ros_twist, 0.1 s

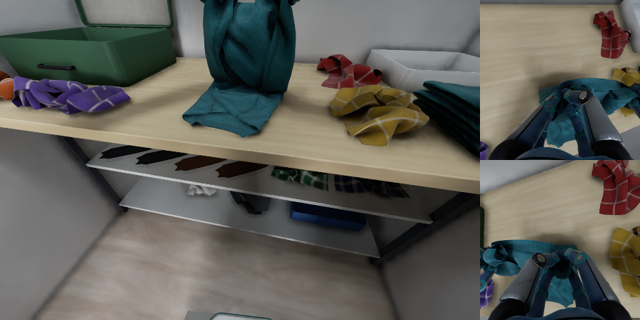R 596 -41 1000, 57 3 -82, -73 -43 -52, 1, tips 0 -4 123, 8 0 124, 0 10 124, -8 0 124. L 638 96 996, 44 -35 -83, 34 -79 51, 7, tips 0 10 124, 4 0 127, 0 -10 124, -13 0 122. Base. Head 5 42. Camera 161 7 982, 74 7 -67, 9 -100 0

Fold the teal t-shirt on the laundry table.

right_twist: {linear: {x: 0.115, y: -0.030, z: 0.007}, angular: {x: 0.00, y: 0.00, z: 0.00}}
right_gripper: {position: 0.000}
right_thumb: {thumb_x: 0.000, thumb_y: 0.000, thumb_z: 0.000}
right_index: {index_x: 0.000, index_y: 0.000, index_z: 0.000}
right_middle: {middle_x: 0.000, middle_y: 0.000, middle_z: 0.000}
right_ring: {ring_x: 0.000, ring_y: 0.000, ring_z: 0.000}
left_twist: {linear: {x: 0.111, y: -0.031, z: 0.003}, angular: {x: 0.04, y: 0.01, z: 0.00}}
left_gripper: {position: 0.000}
left_thumb: {thumb_x: 0.000, thumb_y: 0.000, thumb_z: 0.000}
left_index: {index_x: 0.000, index_y: 0.000, index_z: 0.000}
left_middle: {middle_x: 0.000, middle_y: 0.000, middle_z: 0.000}
left_ring: {ring_x: 0.000, ring_y: 0.000, ring_z: 0.000}
cmd_vel: {linear: {x: 0.000, y: 0.000}, angular: {z: 0.00}}
head: {pan: 0.00, tilt: 0.00}
